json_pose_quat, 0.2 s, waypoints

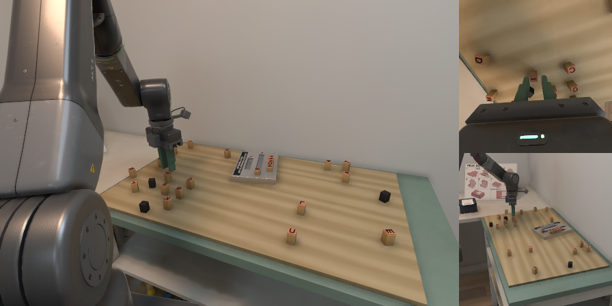R 575 111 69, 0 -1 -100, -46 -89 1, 25. Camera -87 -232 423, 89 20 -41, 20 -98 -4
{"arm": {"position": [0.575, 0.111, 0.069], "rotation": [0.003, 0.972, -0.236, 0.000], "gripper": 0.025}}

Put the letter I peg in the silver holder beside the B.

{"arm": {"position": [0.575, 0.114, 0.066], "rotation": [0.001, 0.972, -0.237, 0.000]}}
